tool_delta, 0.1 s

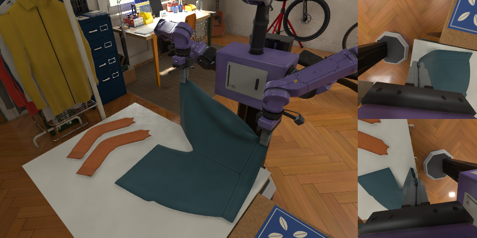R 0 484 940, 0 100 -1, 66 0 75, 6. L 298 594 623, 1 100 1, -67 1 -75, 6. Base. Camera 1567, -3 60 80, 100 5 0

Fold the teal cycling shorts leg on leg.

R500501498500500500499 L500499499500500500501 B500500500
